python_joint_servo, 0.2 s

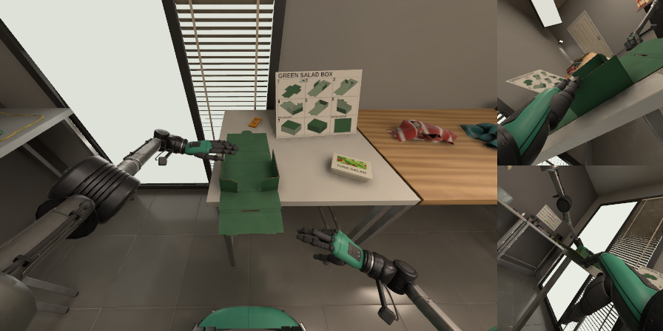R joints -26 37 1 99 138 -60 -117, 320 -190 800, 38 70 -61, 28 54 79, 96, tips 15 -12 123, 24 104 125, 6 106 125, -10 40 66, -21 39 59. L joints 71 13 -45 11 114 -84 -104, 614 128 873, 4 -48 -88, -8 87 -48, 30, tips 55 -103 74, 27 -143 97, 4 -153 102, -18 -145 98, -40 -123 85. Torso joints 282. Base. Head 0 39. Camera 122 0 1341, 72 0 -69, 0 -100 0
right.servo_j([-0.460, 0.642, 0.025, 1.730, 2.412, -1.046, -2.041])
right.gripper.move(0.096)
right.move_thumb(0.015, -0.012, 0.123)
right.move_index(0.024, 0.104, 0.125)
right.move_middle(0.006, 0.106, 0.125)
right.move_ring(-0.010, 0.040, 0.066)
right.move_little(-0.021, 0.039, 0.059)
left.servo_j([1.237, 0.224, -0.785, 0.197, 1.988, -1.461, -1.821])
left.gripper.move(0.030)
left.move_thumb(0.055, -0.103, 0.074)
left.move_index(0.027, -0.143, 0.097)
left.move_middle(0.004, -0.153, 0.102)
left.move_ring(-0.018, -0.145, 0.098)
left.move_little(-0.040, -0.123, 0.085)
torso.move(0.282)
base.move(0.000, 0.000, 0.000)
head.move(-0.002, 0.680)

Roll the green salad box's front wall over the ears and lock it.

right.servo_j([-0.457, 0.643, 0.023, 1.729, 2.411, -1.045, -2.039])
right.move_index(0.023, 0.106, 0.124)
left.servo_j([1.233, 0.218, -0.790, 0.191, 1.979, -1.444, -1.842])
left.gripper.move(0.032)
left.move_thumb(0.054, -0.101, 0.079)
left.move_index(0.026, -0.143, 0.097)
left.move_ring(-0.018, -0.144, 0.097)
